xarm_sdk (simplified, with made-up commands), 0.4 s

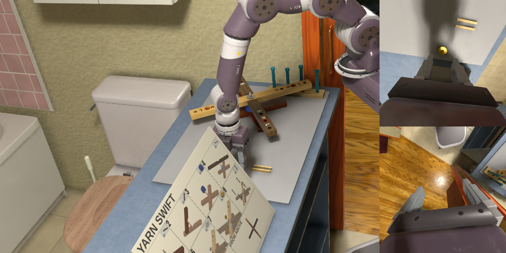R 317 -145 311, 0 0 -100, 0 100 0, 94. L 94 569 98, 0 -1 -100, -66 -75 0, 46. Base. Camera -1062 898 1078, 81 -15 -57, -29 -94 -16
right.set_servo_cartesian([317.5, -144.8, 311.2, -179.9, -0.1, -180.0])
right.set_gripper_position(850)
left.set_servo_cartesian([93.6, 569.3, 98.0, 179.8, -0.4, -41.3])
left.set_gripper_position(414)
base.move(0.0, 0.0, 0.0)

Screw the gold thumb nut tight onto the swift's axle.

right.set_servo_cartesian([317.5, -144.7, 311.1, -179.9, -0.1, -180.0])
left.set_servo_cartesian([93.6, 569.4, 51.8, 180.0, 0.0, -41.3])
base.move(0.1, 0.0, 0.0)
